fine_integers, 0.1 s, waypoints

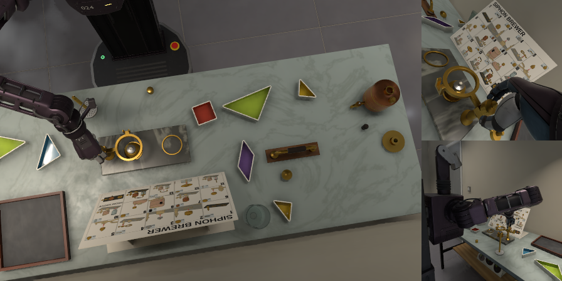R 532 -72 133, -1 -1 -100, 94 35 -1, 31, tips 13 17 104, 20 61 105, 5 61 105, -8 34 55, -18 32 49. Base. Camera 759 234 1266, -17 3 -98, 16 99 0
53181,-7208,13276,-17948,-25746,239,3133,1311,1746,10445,1979,6134,10514,543,6146,10519,-795,3372,5504,-1810,3230,4943,0,0,0

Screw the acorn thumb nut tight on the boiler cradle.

53427,-7242,13213,-9203,-29988,98,3127,1308,1764,10443,1979,6139,10511,629,6162,10526,-803,3414,5390,-1794,3231,4939,-22,5,0
